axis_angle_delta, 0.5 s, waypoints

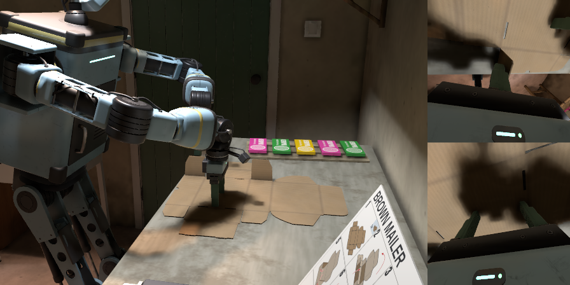R 504 -71 15, 1 0 -100, 2 -100 0, 87. L 392 117 53, 2 -32 -95, -1 -95 32, 0. Base. Camera 741 -1236 556, -20 93 -30, 98 21 0

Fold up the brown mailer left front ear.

right position: -0.2 -0.1 -1.3; rotation: 0.30 0.86 -0.41 0.4; gripper: 8.8
left position: 0.3 -3.8 -3.1; rotation: 1.00 0.03 0.00 5.5; gripper: 0.0
base: 0.0 0.0 0.0
